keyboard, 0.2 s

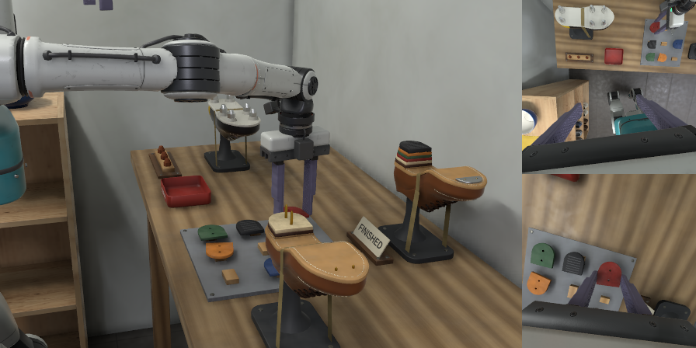R 72 489 1127, 0 100 1, 91 -1 41, 54. L -331 101 1286, 0 100 0, 47 0 -88, 128. Camera 531, 1 34 94, 100 -2 0

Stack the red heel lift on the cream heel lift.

R> a2 r36 s24 e1 x8
